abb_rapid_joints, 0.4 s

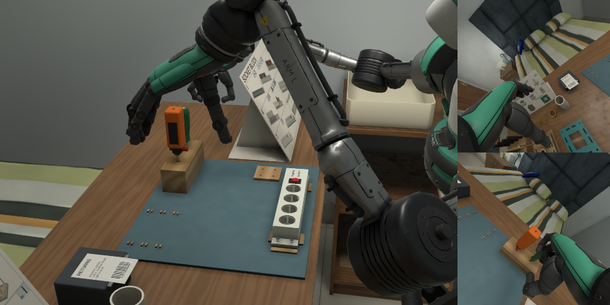R joints 61 51 -35 80 61 -74 6, 619 -350 241, 2 3 -100, 99 16 3, 30, tips 16 16 107, 16 78 108, 6 43 75, -10 40 66, -22 39 59. L joints 93 56 -43 98 71 -105 31, 496 299 462, 1 0 -100, -100 0 -1, 96, tips 15 12 123, 21 -106 124, 4 -106 125, -13 -107 122, -28 -104 102. Torso joints 301. Base. Camera 286 948 775, 20 -87 -45, -98 -20 -3
T_ROB_R: MoveAbsJ [61.3,50.8,-34.6,80.4,61.5,-74.5,5.6], vmax, fine, tool0;
T_ROB_R: g_MoveTo 29.5;
T_ROB_R: Set_thumb [16.3,15.9,107.5];
T_ROB_R: Set_index [16.1,77.7,107.7];
T_ROB_R: Set_middle [6.0,43.2,74.5];
T_ROB_R: Set_ring [-10.1,40.0,66.1];
T_ROB_R: Set_little [-21.7,39.0,59.4];
T_ROB_L: MoveAbsJ [92.7,56.4,-42.9,98.3,71.4,-105.4,30.9], vmax, fine, tool0;
T_ROB_L: g_MoveTo 96.0;
T_ROB_L: Set_thumb [15.1,12.0,123.1];
T_ROB_L: Set_index [21.1,-105.7,124.2];
T_ROB_L: Set_middle [4.0,-106.2,125.3];
T_ROB_L: Set_ring [-12.5,-106.9,121.6];
T_ROB_L: Set_little [-28.1,-104.4,102.2];
Set_torso [300.7];
Set_base [0.0,0.0,0.0];

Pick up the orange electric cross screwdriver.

T_ROB_R: MoveAbsJ [78.7,34.0,-39.9,57.4,50.0,-75.1,8.1], vmax, fine, tool0;
T_ROB_R: Set_thumb [15.6,15.9,107.6];
T_ROB_R: Set_middle [6.0,43.2,74.6];
T_ROB_R: Set_ring [-10.1,40.1,65.9];
T_ROB_R: Set_little [-21.5,39.0,59.5];
T_ROB_L: MoveAbsJ [92.7,56.4,-42.8,98.3,71.4,-105.4,31.0], vmax, fine, tool0;
Set_base [0.0,0.1,0.0];
